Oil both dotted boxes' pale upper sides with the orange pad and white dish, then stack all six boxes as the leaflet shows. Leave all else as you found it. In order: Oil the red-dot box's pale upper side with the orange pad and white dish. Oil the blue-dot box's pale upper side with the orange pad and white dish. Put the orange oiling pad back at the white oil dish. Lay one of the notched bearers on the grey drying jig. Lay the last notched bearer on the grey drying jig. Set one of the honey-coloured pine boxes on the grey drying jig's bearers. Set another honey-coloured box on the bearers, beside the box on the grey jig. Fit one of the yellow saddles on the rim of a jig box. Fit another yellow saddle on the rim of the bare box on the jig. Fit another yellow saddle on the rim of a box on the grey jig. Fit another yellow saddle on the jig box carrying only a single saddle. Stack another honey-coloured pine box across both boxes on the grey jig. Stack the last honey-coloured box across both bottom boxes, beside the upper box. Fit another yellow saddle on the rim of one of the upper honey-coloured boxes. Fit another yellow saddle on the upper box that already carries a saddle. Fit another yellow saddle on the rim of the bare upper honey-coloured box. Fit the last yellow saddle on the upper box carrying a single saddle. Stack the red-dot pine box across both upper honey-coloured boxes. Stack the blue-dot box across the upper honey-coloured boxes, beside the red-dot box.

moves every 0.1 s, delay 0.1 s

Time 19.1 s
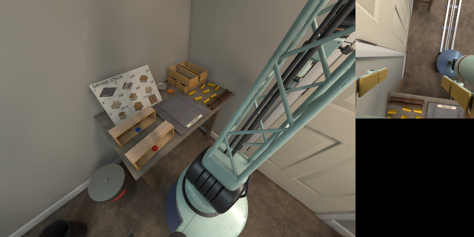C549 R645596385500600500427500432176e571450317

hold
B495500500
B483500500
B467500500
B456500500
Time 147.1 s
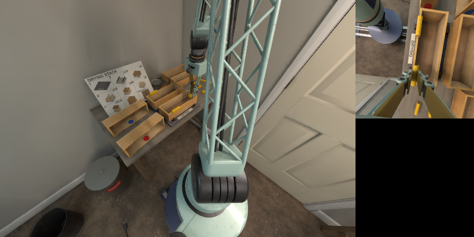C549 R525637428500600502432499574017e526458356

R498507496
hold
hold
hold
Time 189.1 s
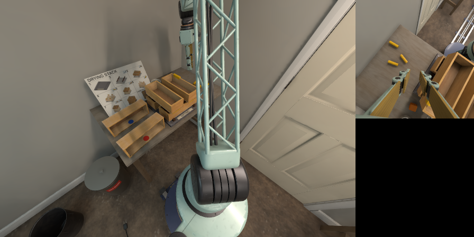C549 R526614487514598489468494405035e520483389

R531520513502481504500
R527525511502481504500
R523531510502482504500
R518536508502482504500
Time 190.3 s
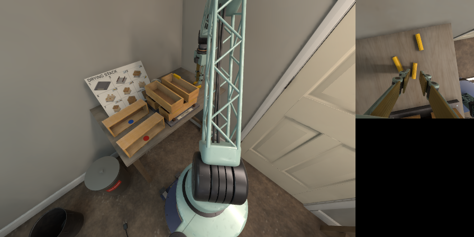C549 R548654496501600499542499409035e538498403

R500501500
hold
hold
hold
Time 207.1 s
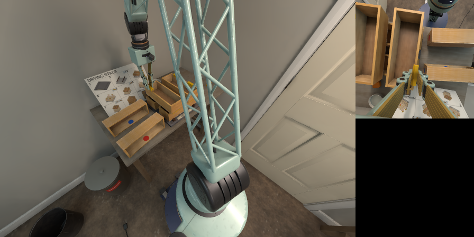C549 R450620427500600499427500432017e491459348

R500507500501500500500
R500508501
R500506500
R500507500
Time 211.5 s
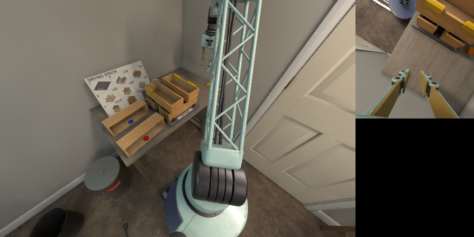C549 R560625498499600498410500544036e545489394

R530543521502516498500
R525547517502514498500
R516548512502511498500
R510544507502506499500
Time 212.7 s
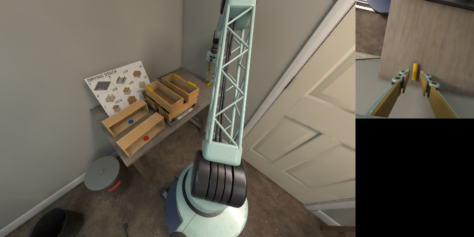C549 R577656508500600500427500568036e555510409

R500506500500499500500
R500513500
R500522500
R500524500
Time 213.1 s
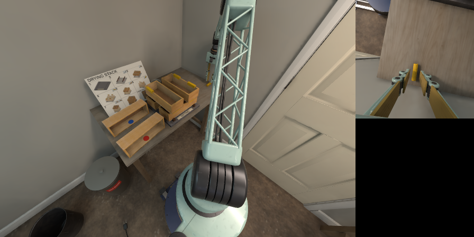C549 R577659508500600500426500568036e555513411

R500521500
R500514500
R500506501
hold
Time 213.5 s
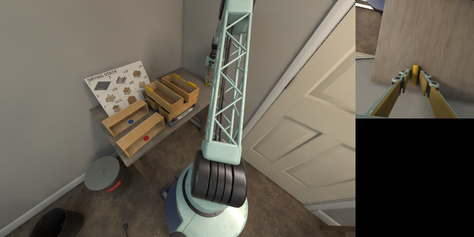C549 R577667508500600500426500568036e556516413

hold
R500500499500500500476
hold
R500500500
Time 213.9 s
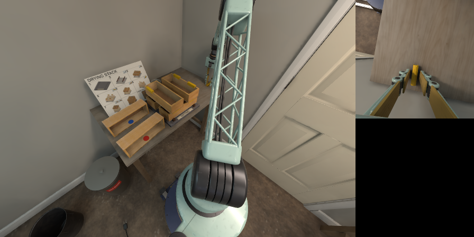C549 R577667508500600500426500568036e556516413

hold
hold
hold
hold
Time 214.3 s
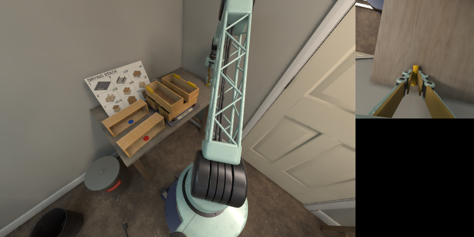C549 R577667508500600500426500568017e556516413

R500500500500500500493
hold
hold
hold
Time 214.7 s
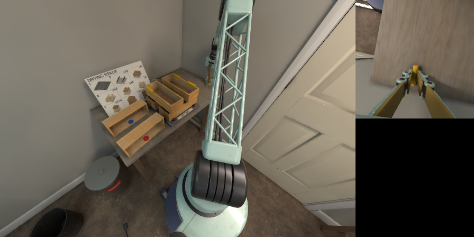C549 R577667508500600500426500568017e556516413

R500500500500500500504
hold
hold
R500492500
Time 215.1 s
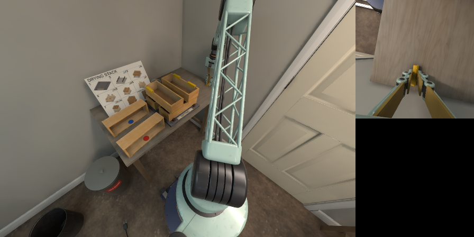C549 R577667508500600500426500568017e556516413

R500481499
R498465498
R496453496
R493446492
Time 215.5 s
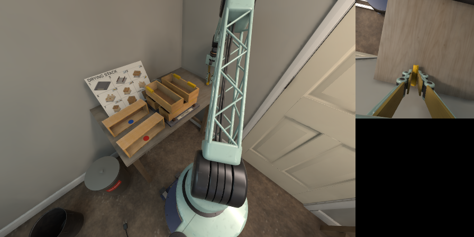C549 R576657508500600500426500568017e554509408

R489446488499499500500
R484449482499495500500
R480452478499491500500
R476456472498488501500
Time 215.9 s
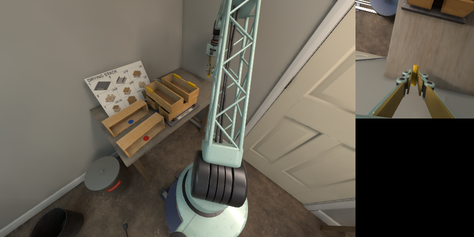C549 R572638503501600501424500566017e551497400

R472463469498486501500
R468469465498485501500
R466472462498484500500
R464478461498483500500
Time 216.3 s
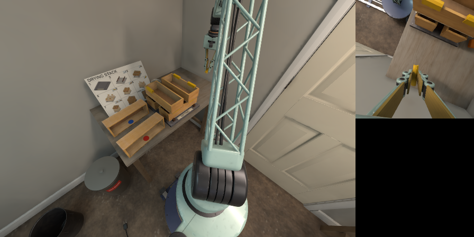C549 R559620489501600502412500548017e542478383

R464482459497482501500
R463487459497481501500
R462490457497481501500
R461493457498481501500
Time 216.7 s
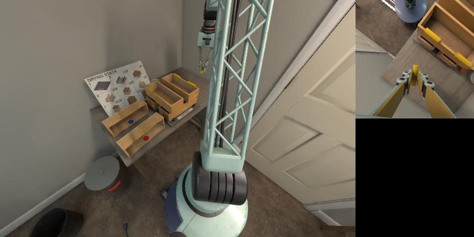C549 R544613472501600501403501523017e533466368

R462495457498481501500
R462497457498481501500
R462499457498481501500
R461500457498481501500
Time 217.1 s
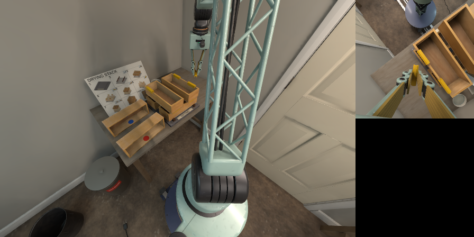C549 R530611457501600502400501500017e528460358

R461501456498481501500
R461501457498481501500
R462502456497481502500
R462502457497482502500
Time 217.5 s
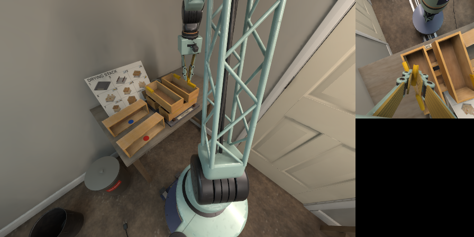C549 R514612439501600502404502473017e521454345

R461503457498483501500
R461503457498483501500
R461504457498483501500
R462506457498484502500
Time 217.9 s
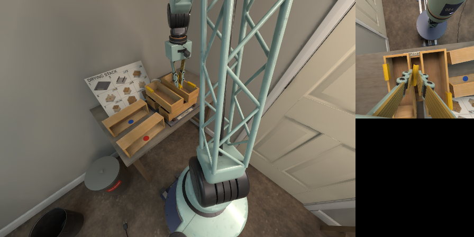C549 R498612421502600501414502450017e515449334

R462507458498486502500
R466509461498490502500
R470512467498494502500
R480513477
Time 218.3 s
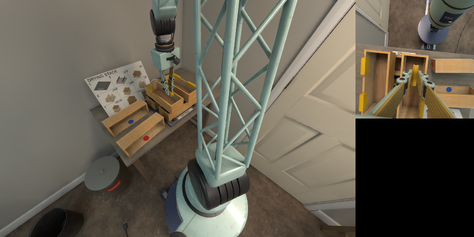C549 R483615405502600501425502434017e510447325

R489511488
R496507496
R498503499
hold
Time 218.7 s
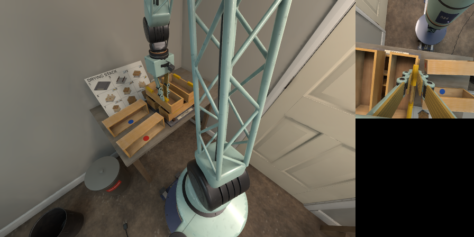C549 R477619398500600500426500432017e507447325

hold
hold
hold
hold
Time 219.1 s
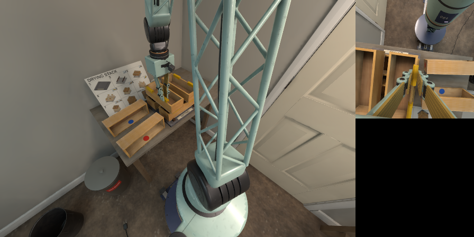C549 R477619398500600500426500432017e507447325

R500503500
R500507500
R500508500
R500507500
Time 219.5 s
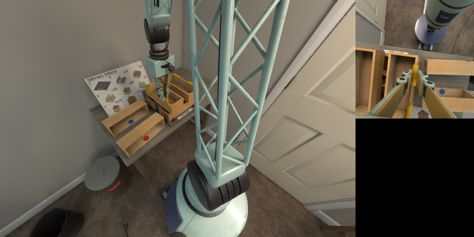C549 R477621398500600500426500432017e506448327

R500507500
R500507500
R500505500
R500503499
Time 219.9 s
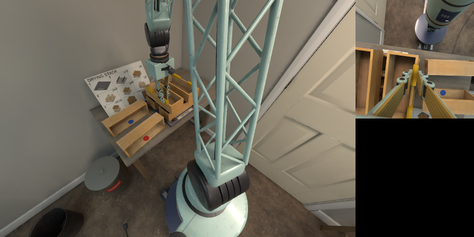C549 R477624398500600499426500432017e506448329

hold
R500501500
hold
hold
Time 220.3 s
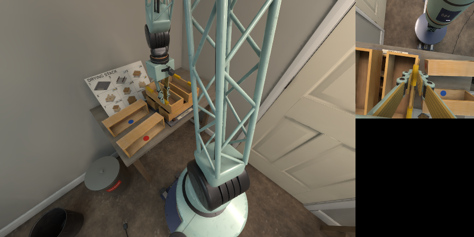C549 R477625398500600500426500432017e505449329

R500500500500500500515
hold
hold
hold
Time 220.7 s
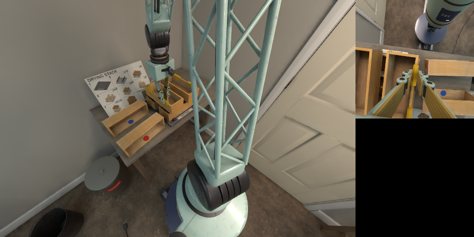C549 R477625398500600500426500432027e505449329

hold
hold
hold
hold
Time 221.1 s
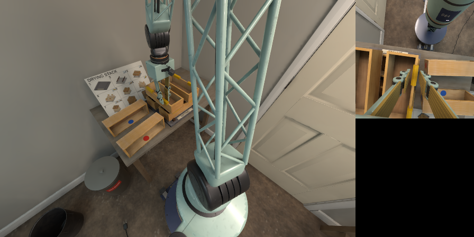C549 R477625398500600500426500432032e505449329

R500491500
R500483500
R501480499
R500485500
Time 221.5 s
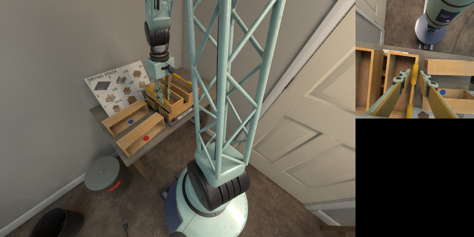C549 R477621398500600500426500432032e506447327

R500491501
hold
hold
hold
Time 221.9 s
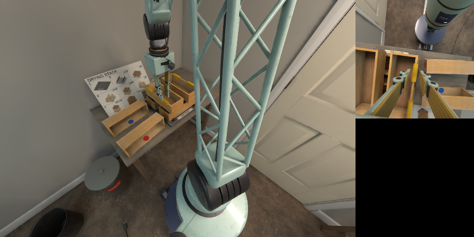C549 R477617398500600500426500432032e508446323

R500499500
R500496500e501496500
R500490500e500489500
R500482500e500482500
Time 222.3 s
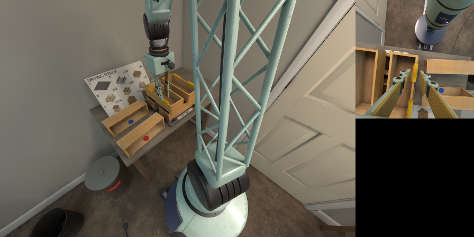C549 R477617398500600500426500432032e508445323

R500476500e501478498
R500473500e502477496
R500476500e501478498
R500479500e500479500
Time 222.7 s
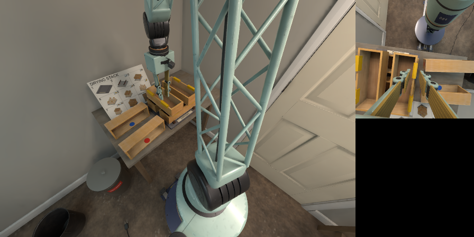C549 R477615398500600500426500432032e508446322

R500481500e500479501
R500480500e500479501
R500479500e500479500
R500479500e500479500
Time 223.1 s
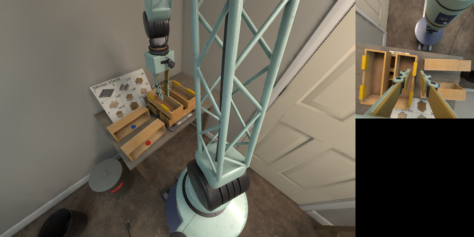C549 R477615398500600500426500432032e508445322

R500479499e500479500
R500480500e500479501
R500483500e499480504
R500490500e498484505
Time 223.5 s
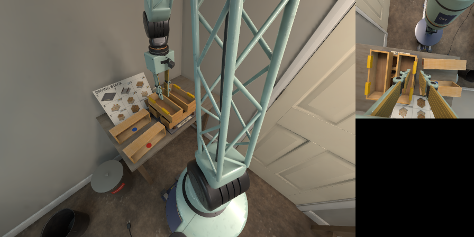C549 R477615398500600500426500432032e508445323

R500497500
hold
R500499500
hold
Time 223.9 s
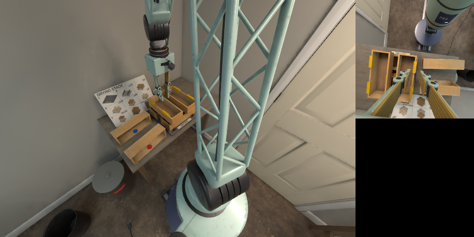C549 R477617398500600500426500432032e508446324

hold
B498500500
B493500500
B484500500
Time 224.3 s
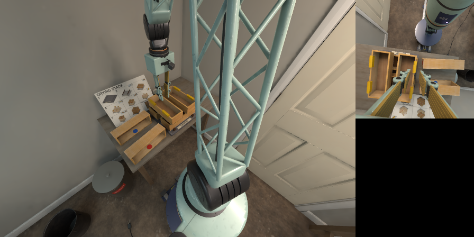C549 R477617398500600500426500432032e508446323

B473500500
B464500500
B456501499
B449501499
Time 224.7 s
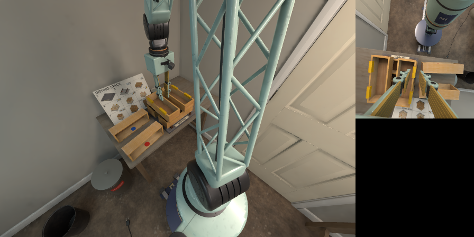C549 R477617398500600499426500432032e508446324

B443500499
B438500499
B434500499
B432500499
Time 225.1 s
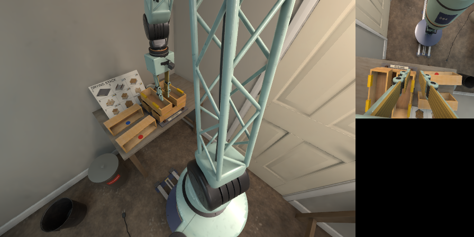C549 R477617398500600499426500432032e510446321

B431500499
B432500499
B434500500
B438500500
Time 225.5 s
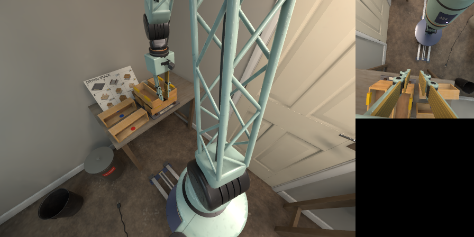C549 R477617398500600500426500432032e510446321

B442500499
B448500499
B455500499
B463499500
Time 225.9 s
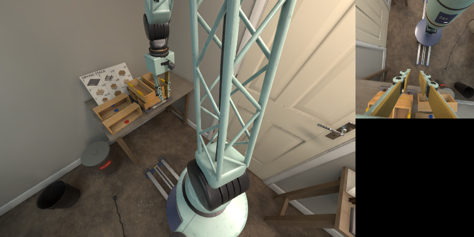C549 R477617398500600500426500432032e509446322

B472499500
B481500500
B491501500
hold
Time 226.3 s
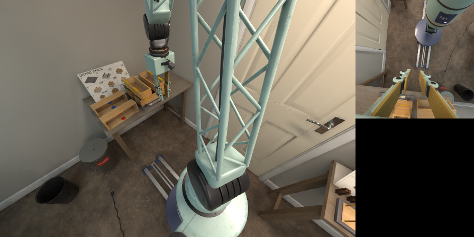C549 R477617398500600500426500432032e508446323

hold
hold
hold
R491500499502499501500
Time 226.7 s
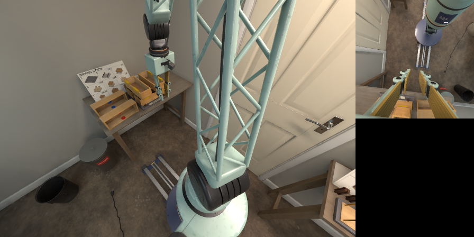C549 R477617398500600500426500432032e508446323

R480500498505498503497
R463500495509496505500
R450500494513495508500
R442500492515495510500
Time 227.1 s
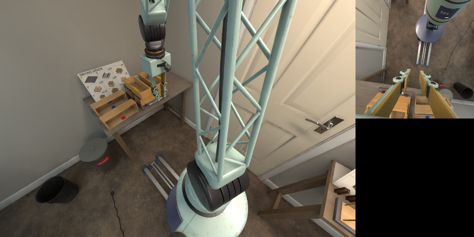C549 R469617397497600506428502430031e506446320

R440499492515495512500
R440500493514495513500
R440503493513495514500
R440505491512496515500
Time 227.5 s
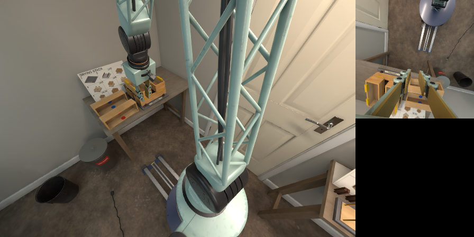C549 R445617395483595526432508427029e501444313

R440507491512496515500
R439508490511497514500
R434509486510498514500
R437513488509497514500
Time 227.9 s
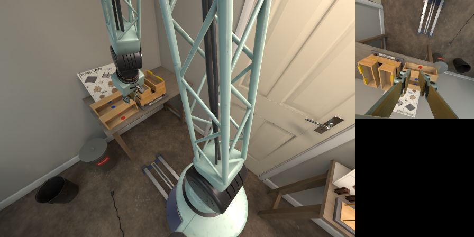C549 R419621392464584541434509425029e487448316

R443518492508497515500
R445523492507497514500
R449527492507497513500
R455529494506498512500
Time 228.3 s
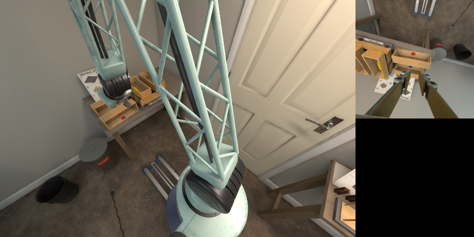C549 R396629389451571549434507425029e464459325

R460531495506498511500
R465533496505498510500
R469535496505498509500
R473537497504499509500
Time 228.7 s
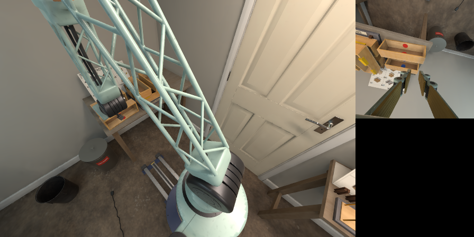C549 R380642387441560554435504424029e439476334

R478540497504499508500
R482541498504500507500
R485542498504500506500
R488542499504500506500
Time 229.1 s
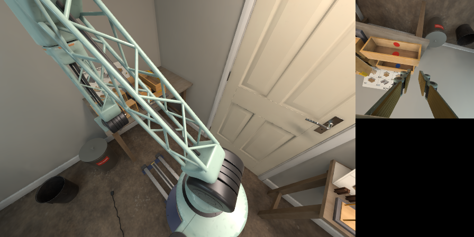C549 R371656386436553556435502424029e422493341

R492542499503500506500
R494541499503500505500
R497535499503500504500
R499525499502501503500
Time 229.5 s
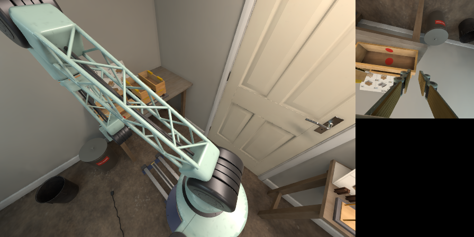C549 R367675386433545559435501424029e402524349

R500515500501501502500
hold
hold
hold
